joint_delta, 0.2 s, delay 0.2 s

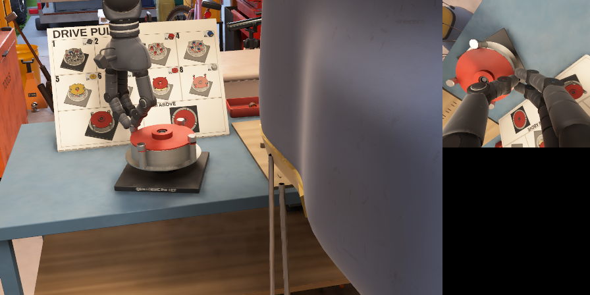R joints 87 -6 -98 86 -82 -1 146, 648 279 118, -2 0 -100, 81 59 -2, 0, tips 0 -6 174, 15 7 177, -15 6 176. Torso joints 842. Camera -428 410 534, 87 -26 -42, -30 -95 -2

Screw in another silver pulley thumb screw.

R500500500500500500500507t500490503i500507501m500506502
